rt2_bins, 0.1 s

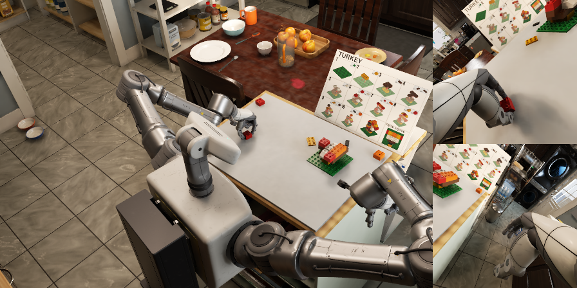R 503 -259 156, 0 0 -100, 100 0 0, 74, tips 11 6 134, 25 96 135, 7 96 135, -11 43 71. L 537 427 32, 0 0 -100, -100 8 0, 20, tips 14 -24 134, 17 -73 136, 7 -47 80, -11 -43 71. Base. Camera -313 -732 1291, 38 64 -67, 80 -59 -11

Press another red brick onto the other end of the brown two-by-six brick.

0 128 128 128 128 128 128 71 128 128 128 128 128 128 128 128 128 128 128 128 128 128 128 128 128 128 252 129 126 128 128 130 129 128 128 128 128 128 128 128 128 128
